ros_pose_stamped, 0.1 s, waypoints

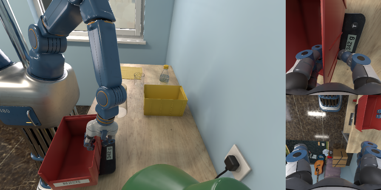R 441 81 431, 0 0 -100, 0 100 0, 115, tips 0 -72 116, 15 70 117, -15 70 117. L 328 428 102, 8 -29 -95, -28 91 -30, 20, tips 0 22 116, 15 -19 117, -15 -21 117. Camera 657 577 560, -82 2 -57, 0 100 4
right_pose: {position: {x: 0.4407, y: 0.0812, z: 0.4305}, orientation: {x: -0.001, y: -1.000, z: 0.000, w: 0.000}}
right_gripper: {position: 0.1146}
right_thumb: {thumb_x: 0.0000, thumb_y: -0.0716, thumb_z: 0.1158}
right_index: {index_x: 0.0153, index_y: 0.0704, index_z: 0.1174}
right_middle: {middle_x: -0.0153, middle_y: 0.0704, middle_z: 0.1174}
left_pose: {position: {x: 0.3278, y: 0.4277, z: 0.1021}, orientation: {x: -0.145, y: 0.977, z: -0.152, w: 0.019}}
left_gripper: {position: 0.0198}
left_thumb: {thumb_x: 0.0000, thumb_y: 0.0221, thumb_z: 0.1158}
left_index: {index_x: 0.0155, index_y: -0.0195, index_z: 0.1172}
left_middle: {middle_x: -0.0150, middle_y: -0.0210, middle_z: 0.1171}

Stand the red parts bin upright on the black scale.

right_pose: {position: {x: 0.4402, y: 0.0810, z: 0.4309}, orientation: {x: -0.001, y: -1.000, z: 0.000, w: 0.000}}
left_pose: {position: {x: 0.3282, y: 0.4278, z: 0.1207}, orientation: {x: -0.145, y: 0.977, z: -0.157, w: 0.018}}
left_gripper: {position: 0.0419}
left_thumb: {thumb_x: 0.0000, thumb_y: 0.0351, thumb_z: 0.1158}
left_index: {index_x: 0.0155, index_y: -0.0335, index_z: 0.1172}
left_middle: {middle_x: -0.0150, middle_y: -0.0330, middle_z: 0.1171}
